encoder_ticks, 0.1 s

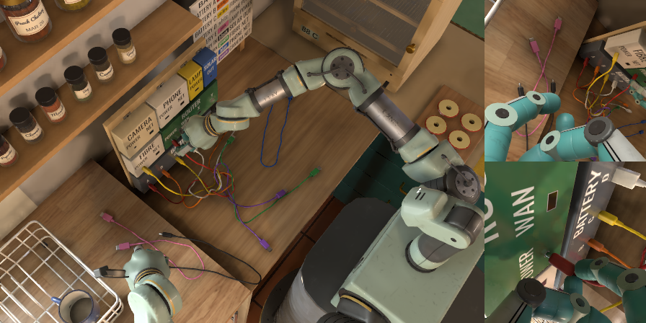R joints 109 10 -123 81 -106 39 85, 670 37 167, 53 34 -77, -84 32 -44, 23, tips 0 27 99, 10 13 146, -7 13 146. L joints 127 77 -107 120 -108 76 0, 485 338 298, 58 -27 -77, 70 -32 64, 20, tips 0 -28 100, 12 -7 146, -11 -7 146. Torso joints 388. Base. Camera 148 435 1333, 27 -36 -89, -77 -64 2
3287,2160,644,2966,840,2488,3019,23,0,27,99,10,13,146,-7,13,146,3498,2924,828,3419,816,2918,2045,20,0,-28,100,12,-7,146,-11,-7,146,388,0,0,2048

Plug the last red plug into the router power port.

3297,2161,628,2998,789,2478,3090,3,0,27,99,-2,0,139,4,0,138,3499,2926,828,3421,815,2919,2046,21,0,-29,102,12,-8,146,-11,-7,146,388,0,0,2048
